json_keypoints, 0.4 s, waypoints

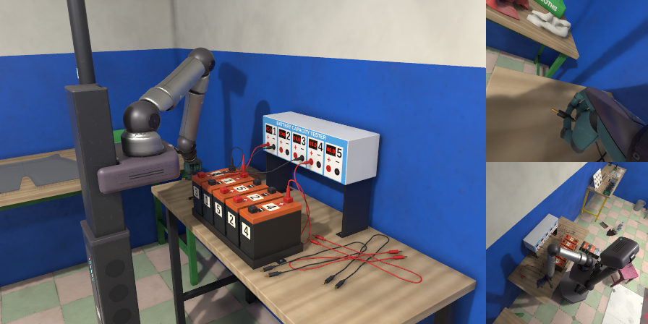R 361 350 862, 2 0 -100, 54 84 1, 0, tips 16 37 105, 19 56 108, 6 45 63, -10 42 56, -22 42 51. Base. Camera -305 -1214 1502, 49 81 -32, 85 -52 -2
{"arm": {"points": [358.6, 350.0, 982.0, 355.4, 341.9, 861.9, 366.1, 358.8, 862.2], "thumb": [16.1, 36.7, 105.0], "index": [18.9, 55.9, 107.6], "middle": [6.2, 45.0, 62.6], "ring": [-10.4, 42.3, 55.9], "little": [-21.9, 41.6, 51.2]}, "base": [0.0, 0.0, 0.000]}

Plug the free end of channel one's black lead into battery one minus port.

{"arm": {"points": [400.2, 299.7, 1119.9, 429.7, 269.3, 1007.2, 444.5, 283.2, 1009.2], "thumb": [21.6, 58.7, 90.8], "index": [23.6, 34.4, 91.5], "middle": [6.2, 45.1, 62.5], "ring": [-10.6, 42.5, 55.5], "little": [-21.3, 40.9, 51.4]}, "base": [0.1, 0.0, 0.000]}
